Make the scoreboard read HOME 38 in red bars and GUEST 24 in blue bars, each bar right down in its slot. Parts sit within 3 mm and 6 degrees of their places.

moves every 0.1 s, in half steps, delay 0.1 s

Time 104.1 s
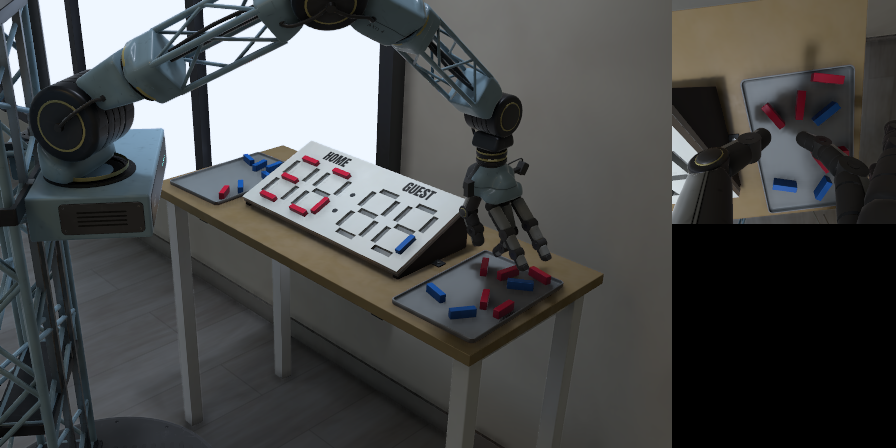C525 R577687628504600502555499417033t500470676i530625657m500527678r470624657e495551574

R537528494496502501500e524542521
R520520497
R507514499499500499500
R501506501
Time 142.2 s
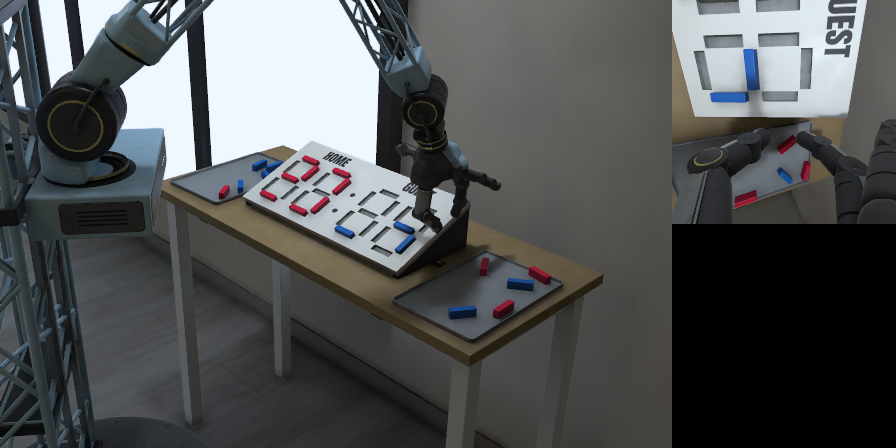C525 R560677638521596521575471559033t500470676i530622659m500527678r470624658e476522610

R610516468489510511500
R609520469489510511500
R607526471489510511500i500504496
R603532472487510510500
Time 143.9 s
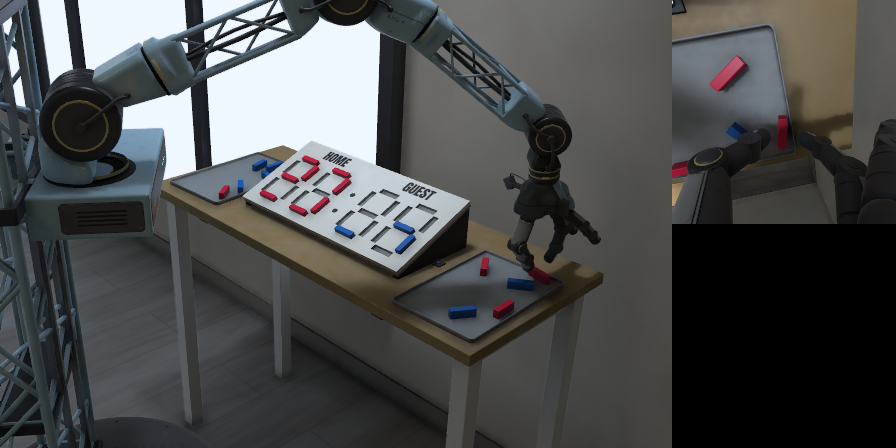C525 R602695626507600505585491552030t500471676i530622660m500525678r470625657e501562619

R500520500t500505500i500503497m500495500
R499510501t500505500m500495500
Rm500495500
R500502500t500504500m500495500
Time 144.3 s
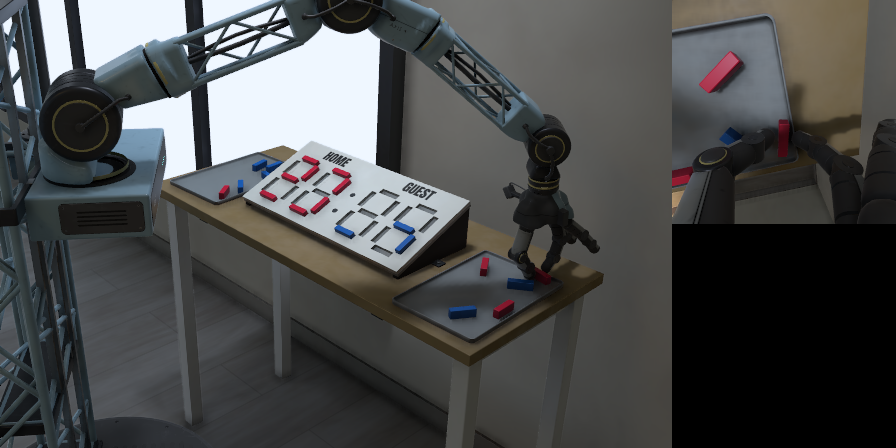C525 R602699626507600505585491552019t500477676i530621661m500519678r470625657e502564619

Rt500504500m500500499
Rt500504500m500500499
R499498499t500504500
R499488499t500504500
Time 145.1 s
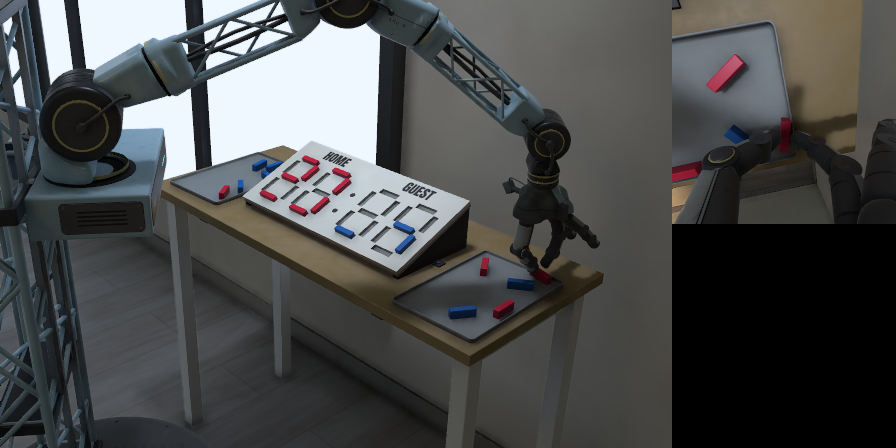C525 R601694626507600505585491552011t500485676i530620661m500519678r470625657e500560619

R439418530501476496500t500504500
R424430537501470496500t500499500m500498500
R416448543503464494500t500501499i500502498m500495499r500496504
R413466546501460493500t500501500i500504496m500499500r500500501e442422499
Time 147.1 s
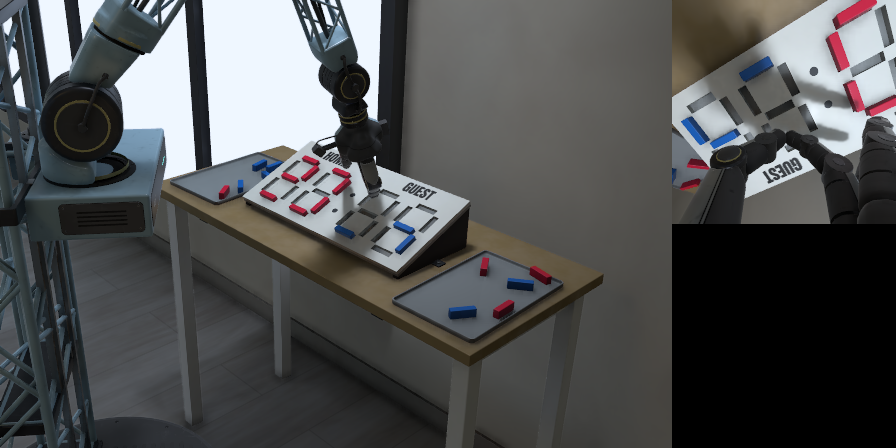C525 R512675673523594526469482593000t500491676i530611668m500510678r470613667e455507621

R407518552497464486500
R410520552496464484500e469498563
R411520550496464484500
R409524553497468486500r500501499e474508564
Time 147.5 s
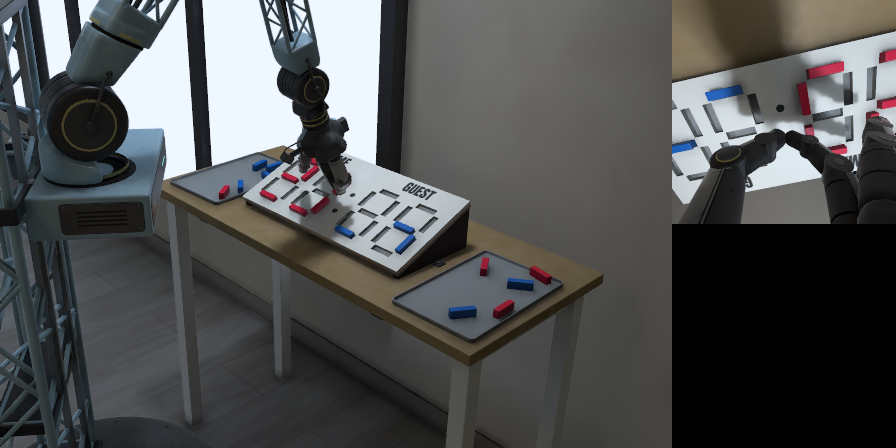C525 R494679684527592529445490583000t500491676i530612668m500511678r470616665e448507633

R407526555498472487500e478512562
R418526549498482490500e478516562
R437524539499490496500
R463520526
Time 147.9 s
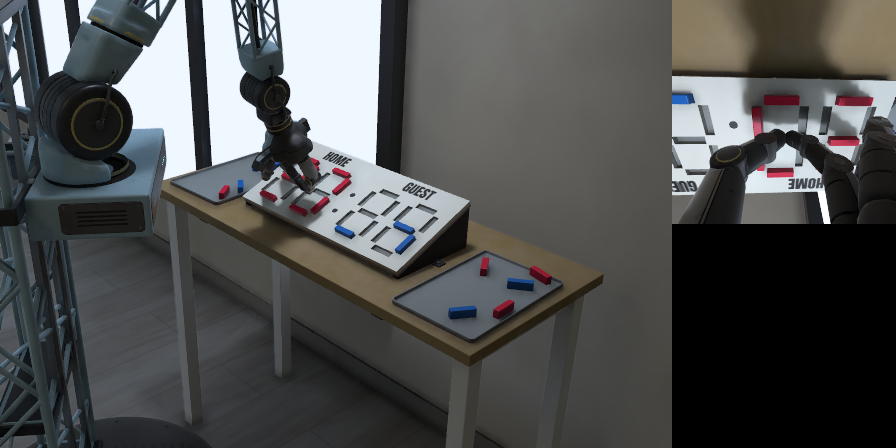C525 R476684694529590533431496572000t500491676i530612668m500511678r470613666e443510646

R483516514500500500500m500496498
Rt500501498
R500502503t500501499
hold
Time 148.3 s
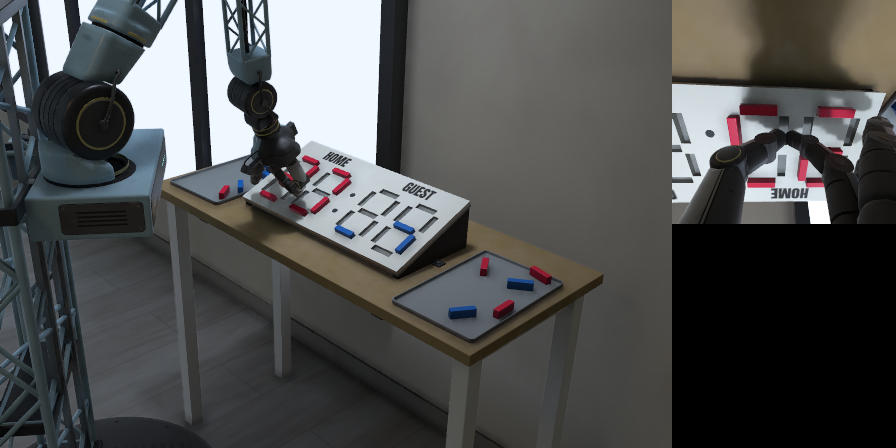C525 R473686697529590532431496572000t500491675i530612668m500511678r470613667e443511649

R500500500m500497499
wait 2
Rt500502499
hold
Ri500503498r500505496
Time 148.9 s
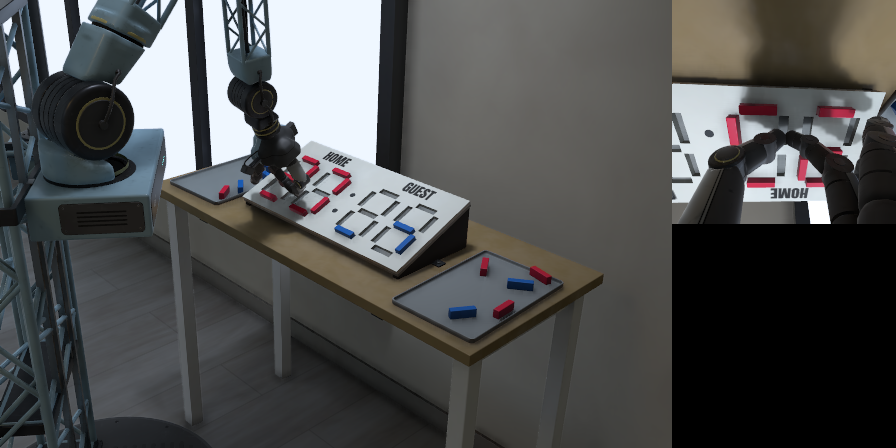C525 R473687697529590533430496572000t500490675i530612668m500511678r470613667e443511649

R493496504t500497500m500501499
R483490511499498501500t500487500i500505496m500510500r500509492
R466488523493492501500t500480501i500505496m500517501r500509492
R455490532487486502500t500482501i500505496m500516501r500509492
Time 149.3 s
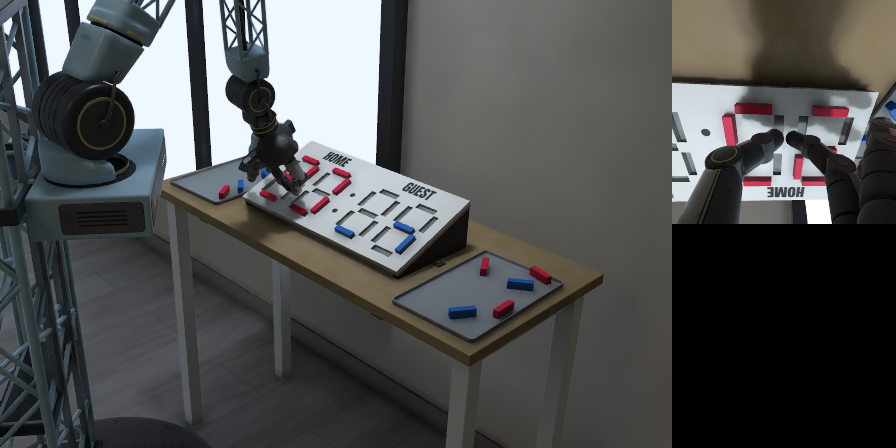C525 R470685699527591532429497570013t500481675i530614666m500518678r470616664e439510651

R451496536484484502500t500488500i500506495e437492542
R454498533483482503500m500504500r500507494e438496540
R456500530484482504500t500498500i500505496e435498540
R455498532484480504500i500505496r500503497
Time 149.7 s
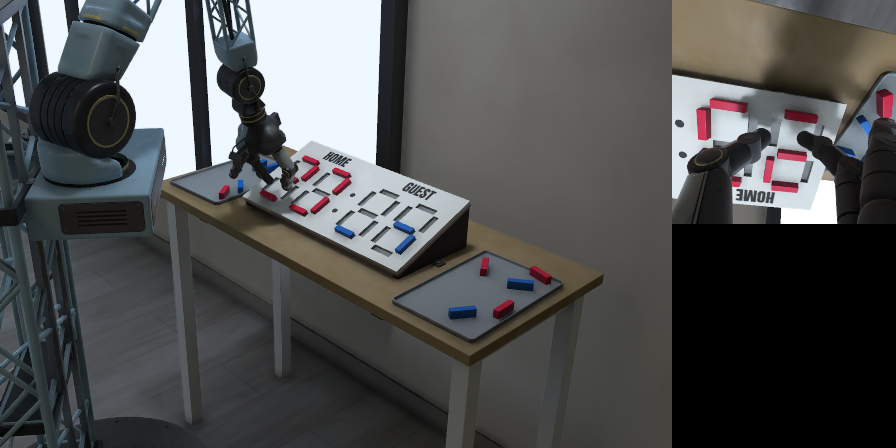C525 R460685706522594525421503561034t500470676i530617664m500528678r470621660e426509659

R452500532484480504500t500501500i500505496m500499500r500504496
R452500534483478506500i500505495
R445504539482474507500i500504496r500503497
R437506547479472507500r500503497
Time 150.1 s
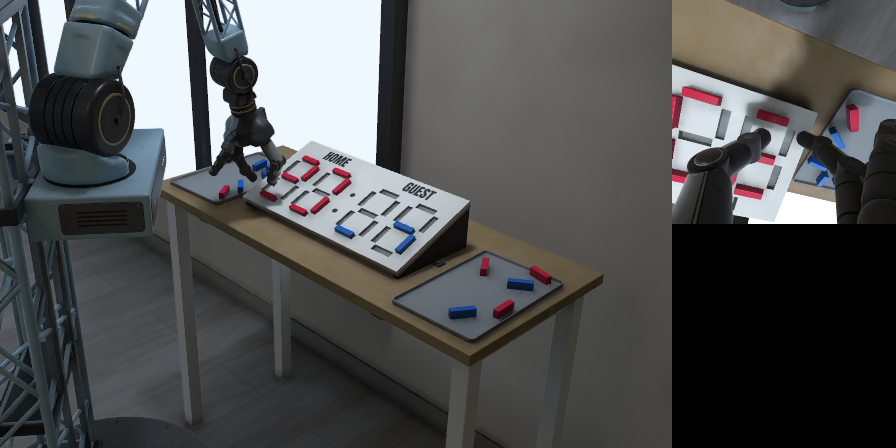C525 R450685713515598517412505547033t500470676i530621661m500527678r470621661e413510667

R430510549477470509500i500505496
R428512550477468512500r500503497
R437516544480470511500
R444518543485474510500i500501499r500503497
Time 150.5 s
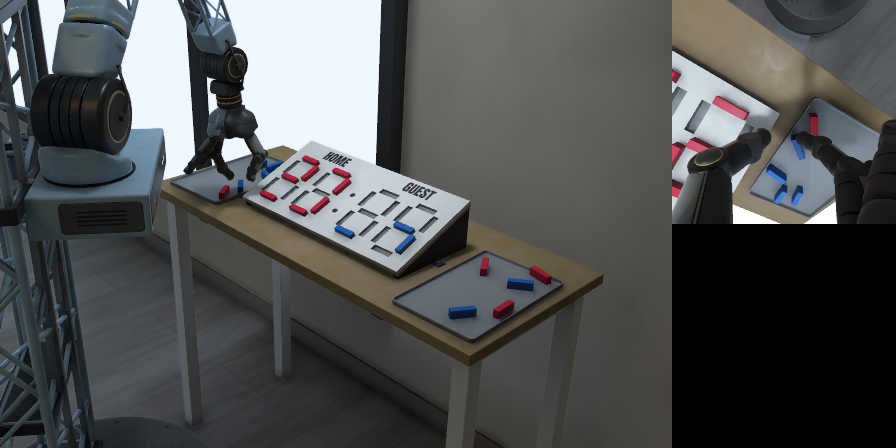C525 R436687722506600504403504525033t500471676i530625657m500527678r470619662e402515676

R452522534489482509500r500506495
R465526524494490506500
R480522512r500508493
R493514504r500503497
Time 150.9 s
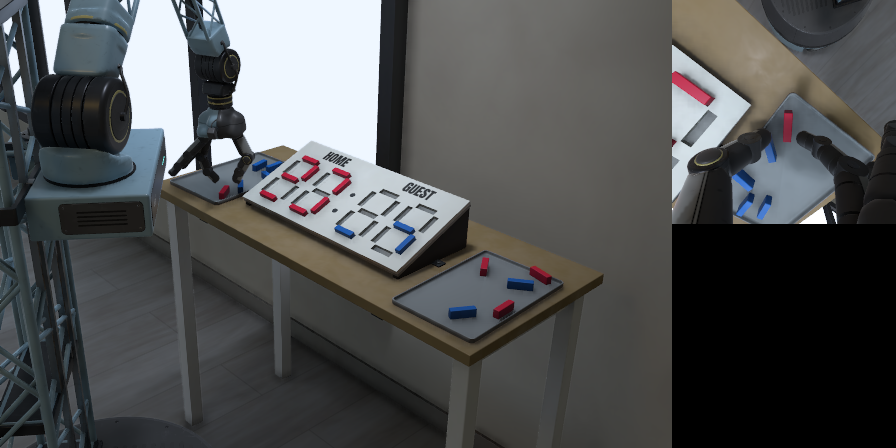C525 R428692727502600498401502516033t500471676i530625657m500527678r470624658e401520682

R499506501
hold
hold
hold
R501500499
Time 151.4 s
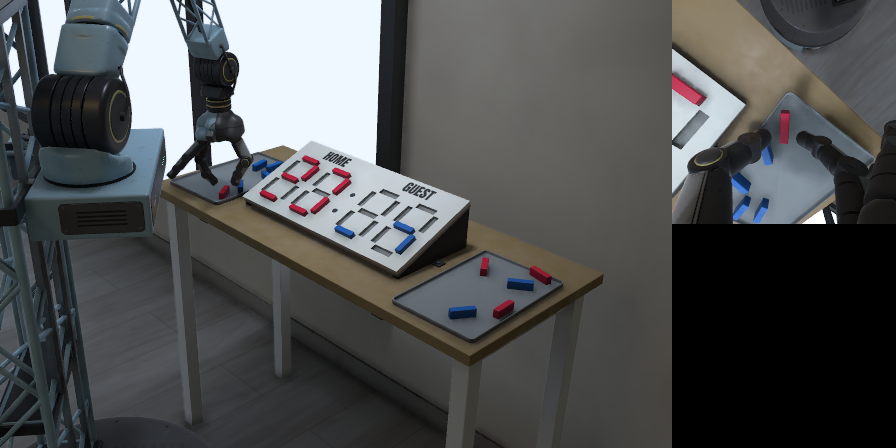C525 R428693728502600499401502517033t500471676i530625657m500527678r470624657e401520683

hold
R500500497
R500500497
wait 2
R500514503500498500500t500502500m500497500
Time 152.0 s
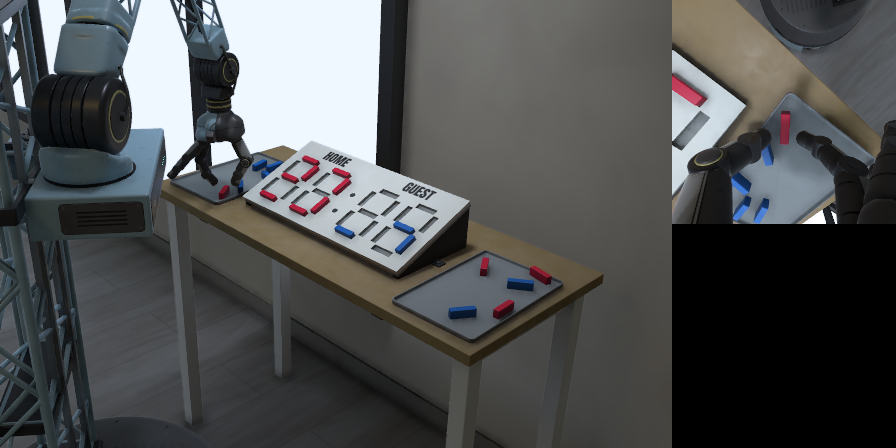C525 R428693727502600499401502517033t500471676i530625657m500527678r470624657e402520683

R500526506t500505500m500494500
R500528506
R500520503t500505500m500494500
R501510499t500505500m500494500
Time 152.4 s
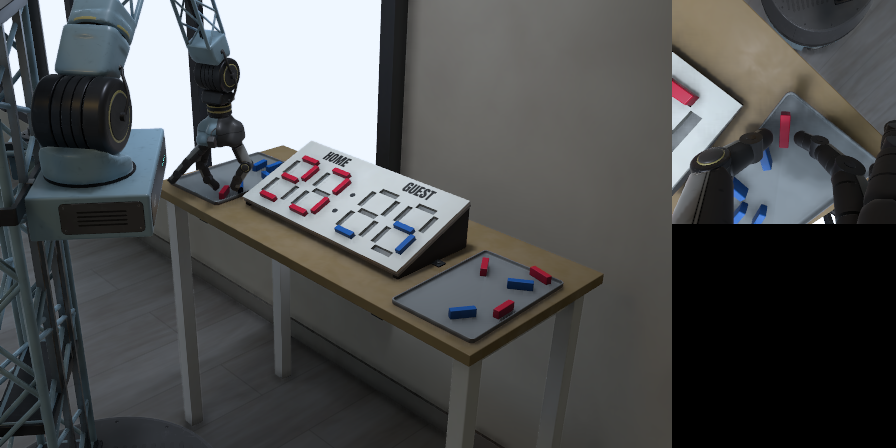C525 R428698728501600499401502516024t500475676i530625657m500522678r470624657e403524686

R501504499t500505500m500494500
Rt500505500m500494500
Rt500505500m500494499
Rt500505500m500494499
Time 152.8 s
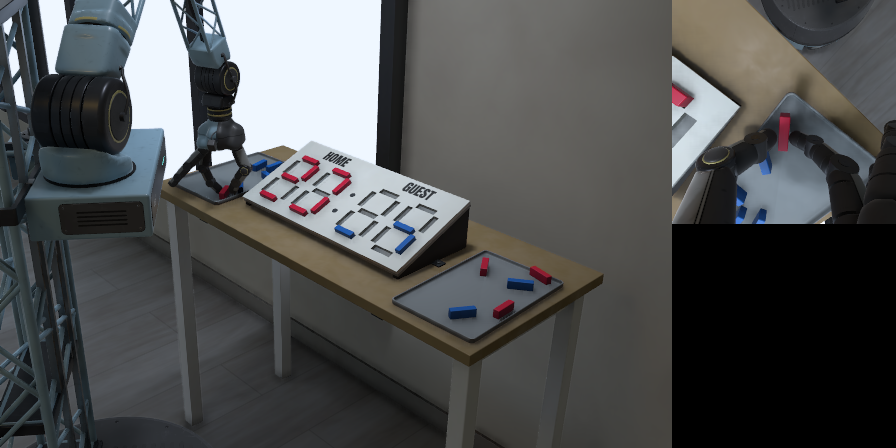C525 R428699728502600499401502516014t500479676i530625657m500516678r470624657e403524686

R500498500t500501500m500497499
R501488499t500502499i500496503m500495498r500495504
R506476497i500494505r500493506
R518460487501504499500t500504499i500493506m500493498r500493506
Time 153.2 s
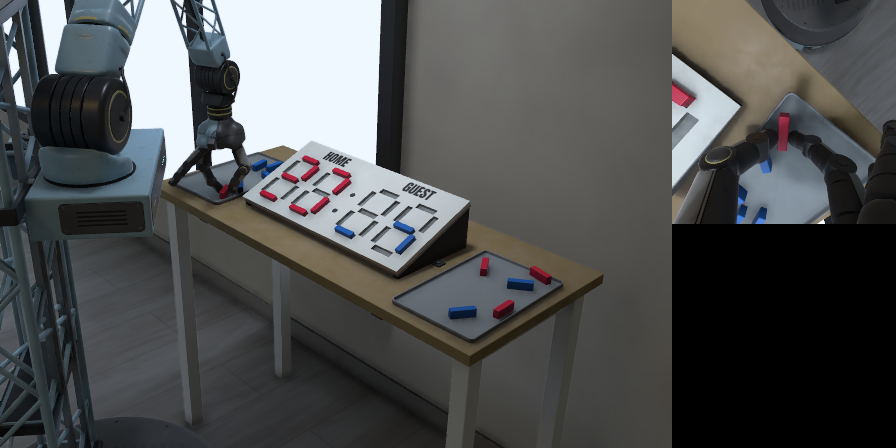C525 R428697728502600499401502516011t500480676i530622659m500514678r470622659e403524686

R534452474506508497500i500492506m500494498r500493506
R548452463510518493500t500504499i500493505r500493505
R559458454515526490500
R565468451518532487500i500496502r500498501
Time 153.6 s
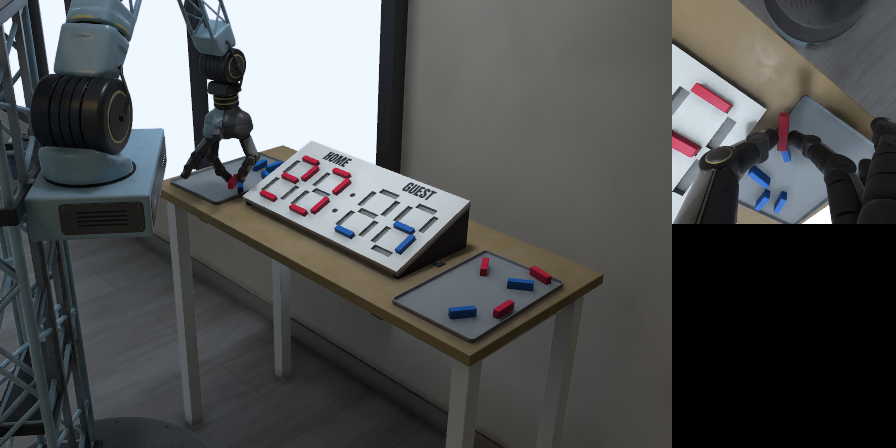C525 R435688723505600504403504524010t500481676i530614666m500514678r470613666e404516678

R570474448520534488500i500497502r500498501
R569480450520532488500
R569484450521532490500
R565488451521528490500
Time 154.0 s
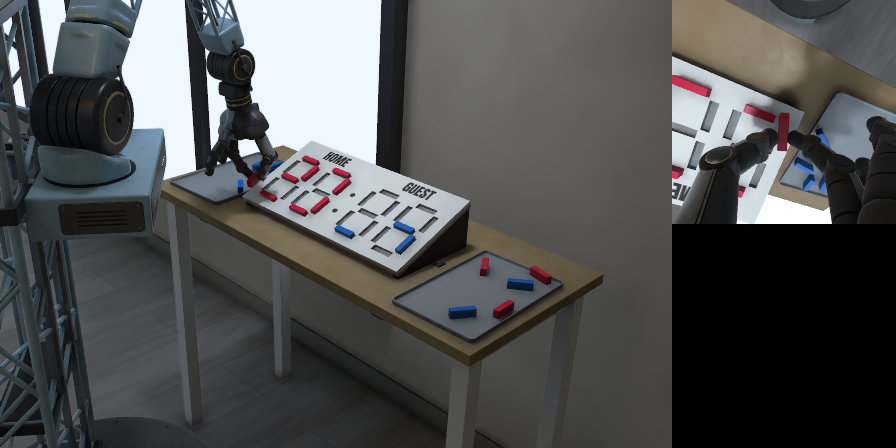C525 R451683712516597517413506549010t500481676i530611668m500514678r470611667e412509666

R562492454520526491500
R558496458518524493500
R556500463518524496500e565498463
R558502464518524496500e563504467
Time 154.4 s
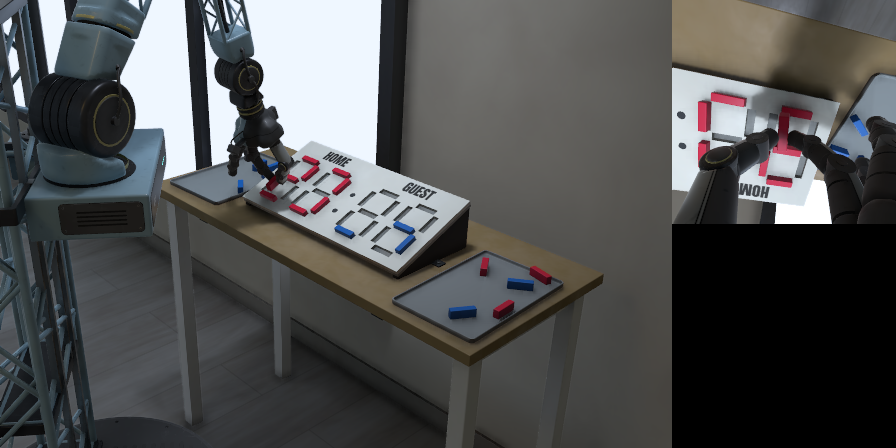C525 R464682704525593526424502565010t500481676i530610668m500514678r470611667e425507657

R555508467517518497500e562510474
R552514473511512497500e562514480
R537518483e548516491
R521516496503502500500e530514501
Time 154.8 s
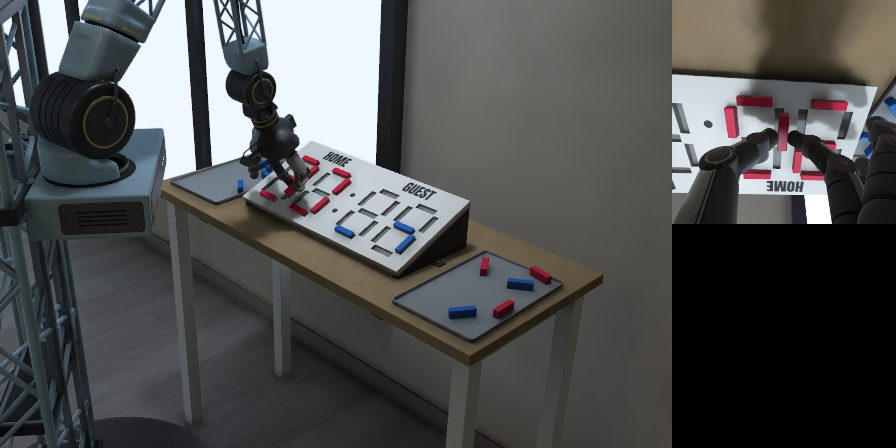C525 R473684699529590531431498572010t500481676i530610668m500514678r470611667e434509653

R506510500e511510506
Re503504503
hold
hold
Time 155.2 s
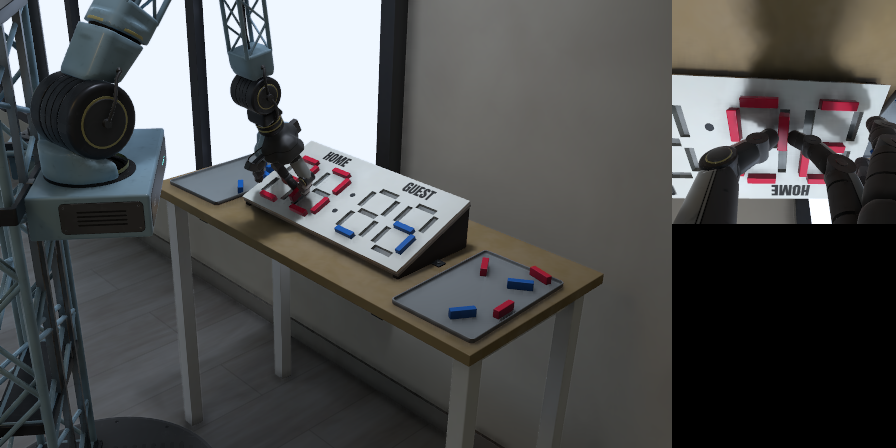C525 R475685698529590532431497572010t500481676i530610668m500514678r470611667e438510653

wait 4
R500498500
hold
hold
R500500500
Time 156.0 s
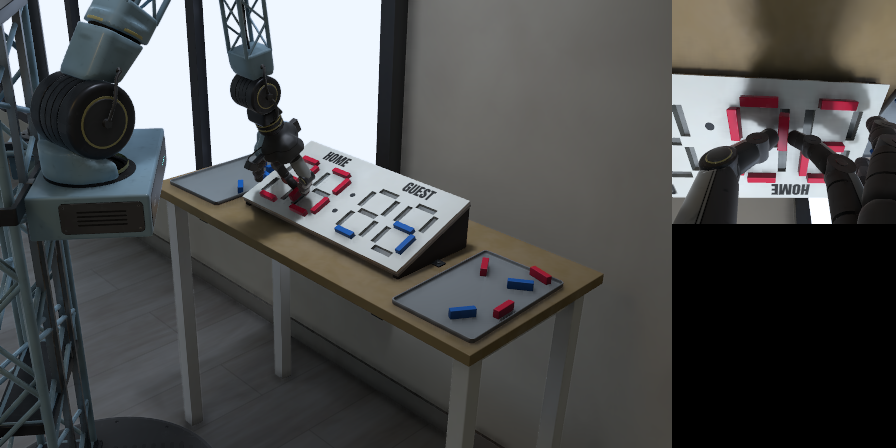C525 R475685698529590532431497572010t500481676i530610668m500514678r470611667e438510653

hold
R501502501499500499500
R501508504496498499500
R500512506496498499500
R501510504
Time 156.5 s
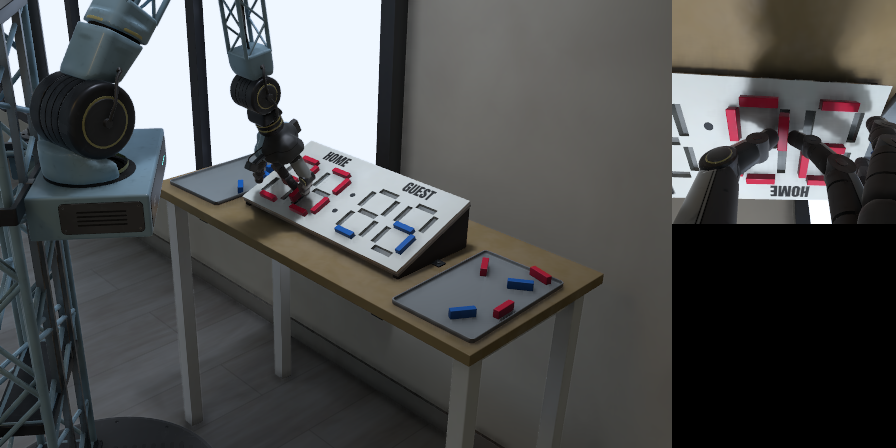C525 R475687699530591530430499571010t500481676i530610668m500514678r470611667e437511656

R501508501
R500506500499500501500
R500506500496500504500
R503504503490500510500
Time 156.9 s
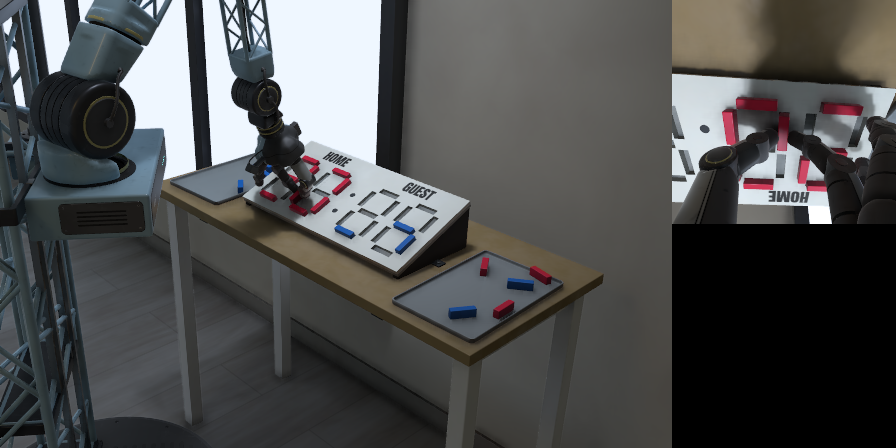C525 R475688699529591529430500571010t500481676i530610668m500514678r470611667e437512657

R506502503489500511500
hold
hold
hold
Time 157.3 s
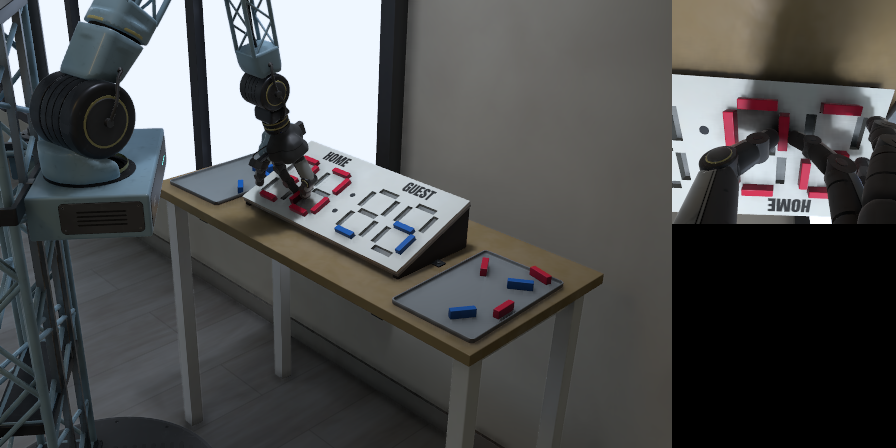C525 R475688700524594524430500571010t500481676i530610668m500514679r470611667e437512657

Rt500502499m500497499
R500500500t500501500m500499500
Rt500499500m500501500
hold
Rt500498500m500501499
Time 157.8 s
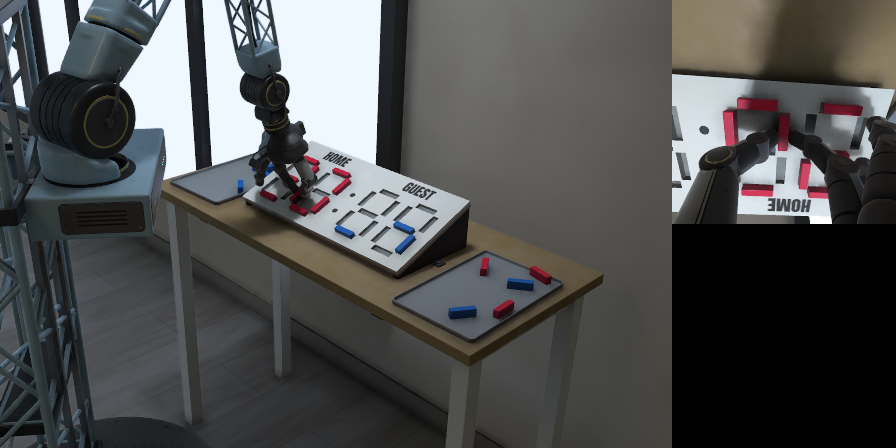C525 R475688700524594524430500571012t500481676i530610668m500516679r470611667e437512657

Rt500498500
R499498499t500494500m500504500
R499494499t500490500i500507495m500509500r500507495
R493488499t500489500i500510493m500510500r500510493
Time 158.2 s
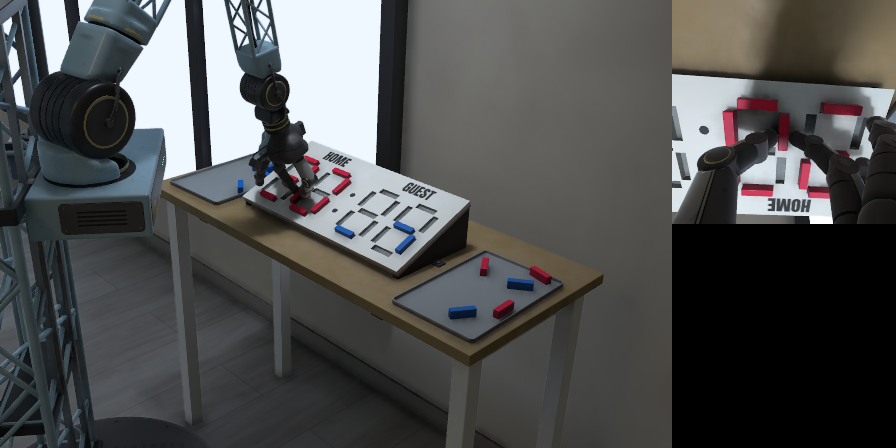C525 R475688700524594524430500571017t500478676i530610668m500518678r470611667e436512657

R486482503t500494500i500511492r500511492
R469476517497496500500t500498500i500508494r500508494
R456476533494492500500i500505496r500505496
R449480543490482502500
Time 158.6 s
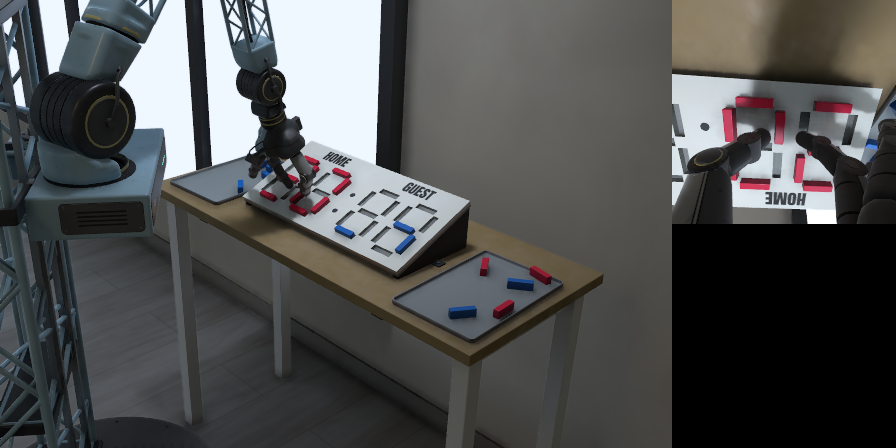C525 R471684702523594524429500570033t500470676i530623659m500527678r470623659e428509658

R451486544486472503500i500501499r500501499
R455490546483468506500
R455494546483466506500
R455498549483466506500i500502498
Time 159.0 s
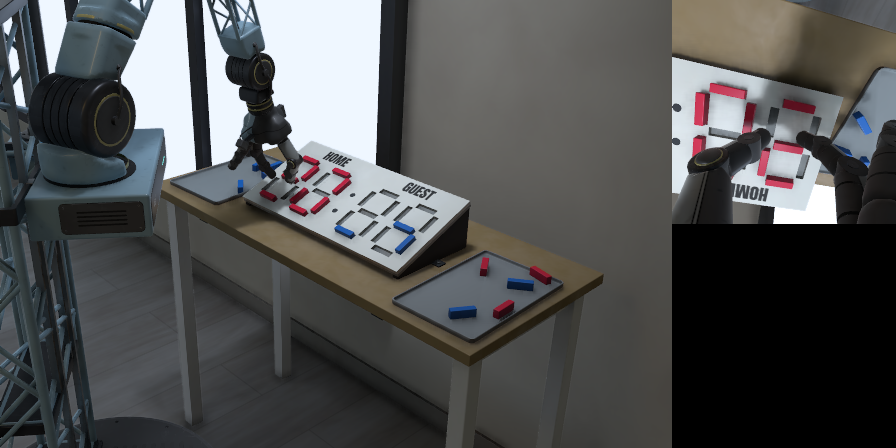C525 R461682711517597518417504555033t500470676i530623659m500527678r470623658e419509662

R455498549484466504500r500502498
R455500549486466506500e486512526
R457504547487466507500e496516524
R457508547487466510500
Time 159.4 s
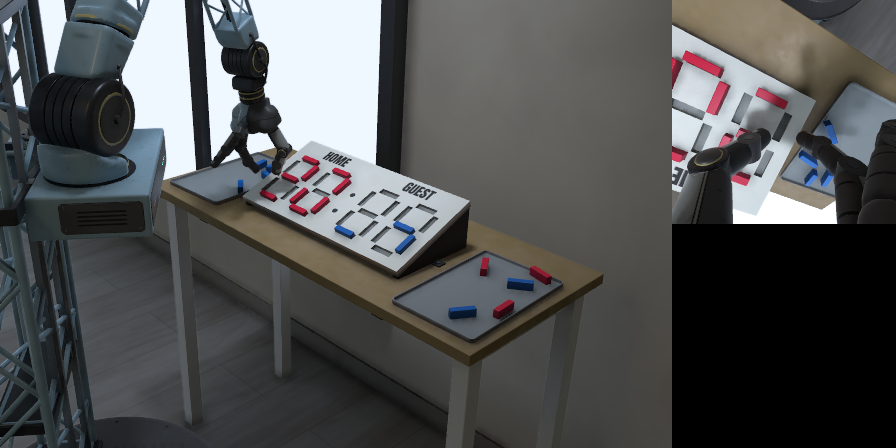C525 R452681720510599511406506533033t500470676i530623659m500527678r470623659e416511668

R458510548487466510500
R459514547489464509500r500503497
R461518546490466510500
R464526540492470509500
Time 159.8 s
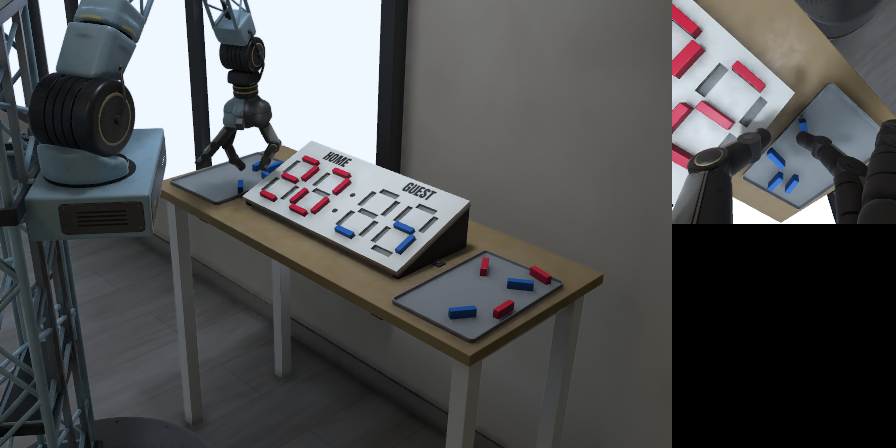C525 R443684730502600504400502508033t500470676i530623659m500527678r470623659e419516673

R468530536494474509500
R476536524497482506500
R489534514499492504500
R494524506
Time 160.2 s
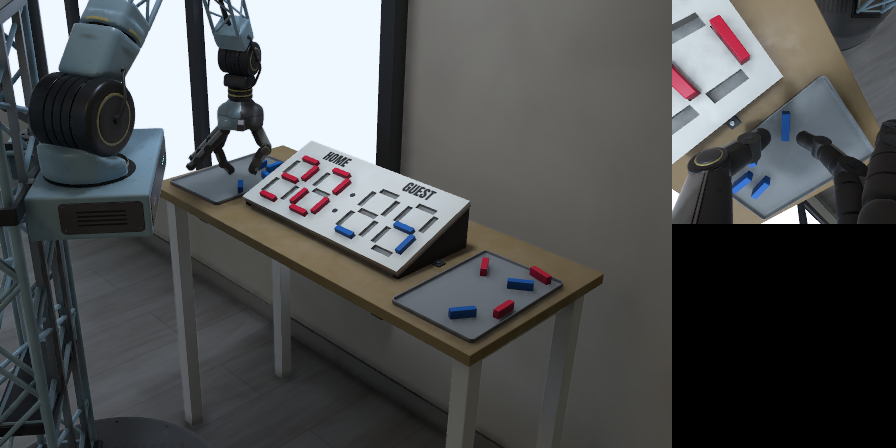C525 R437690736497600499400497492033t500470676i530623659m500527678r470622659e423523679

R497514503
hold
hold
hold
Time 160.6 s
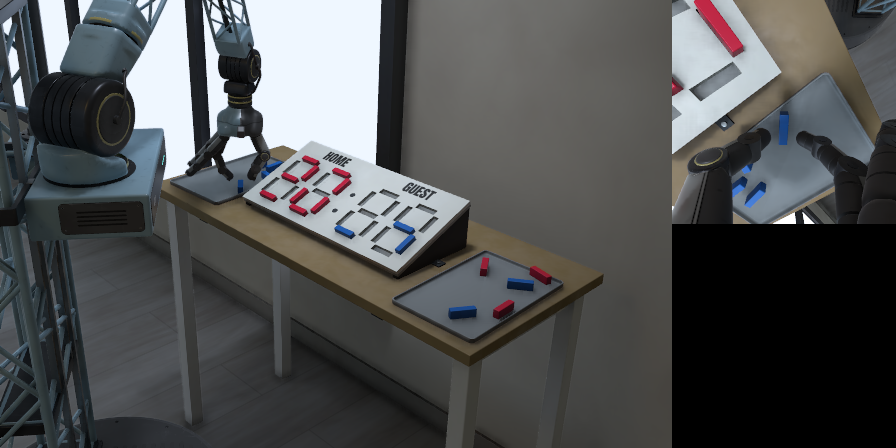C525 R437693737496600499400496492033t500470676i530623659m500527678r470622659e423524680

hold
R501512499t500504500i500502498m500496500r500502498
R501524499500498500500t500506500m500494500
R501530499e499518518
R500522500t500505500m500494500e496514516
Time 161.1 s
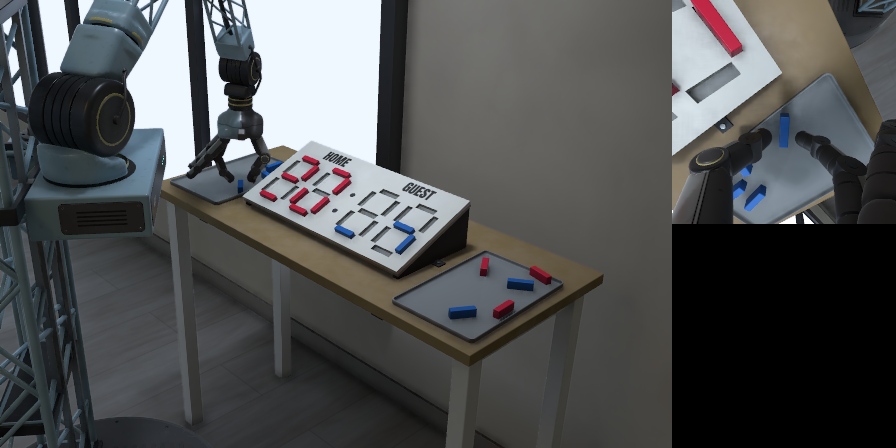C525 R437696737496600499401496491026t500474676i530622659m500523678r470622660e424527683

R499510499t500505500m500494500e497508509
R501504499t500505500m500494500e501502501
Rt500505500m500494500e501500501
R500500500t500505500m500494500
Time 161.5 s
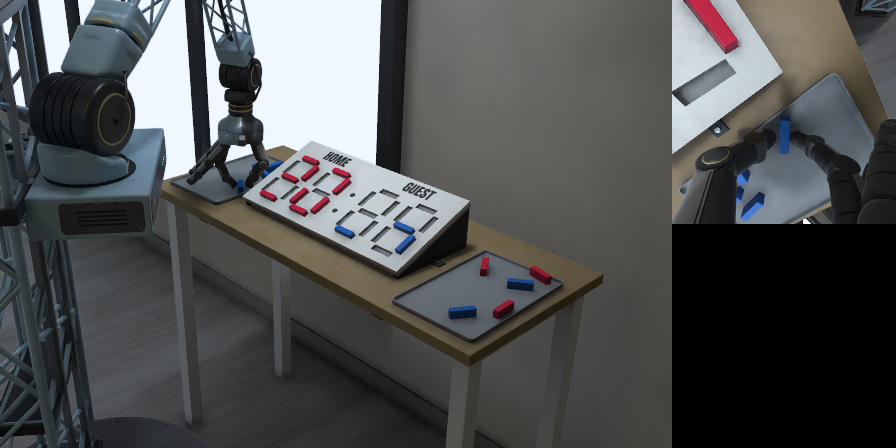C525 R437699737496600499401496491014t500479676i530622659m500517678r470621660e424528684

Rt500505500m500498500
R500498500t500502499i500502498m500495498
R501488499t500502499i500499501m500494497r500499500
R503474497t500504499i500497502m500491497r500498502
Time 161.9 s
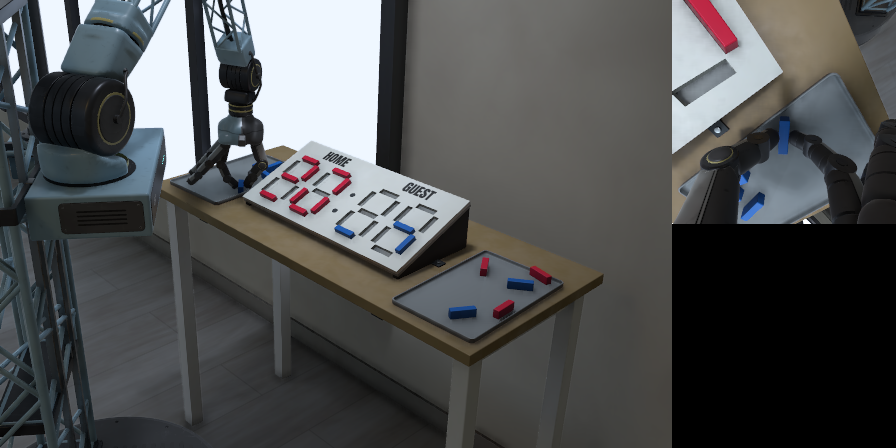C525 R437698737496600499401496491011t500481676i530622660m500515679r470621660e424527683

R508454491i500497503m500493498r500498502
R520438483501504499500i500497502
R541430467504512496500i500495504r500499500
R558430450507518493500
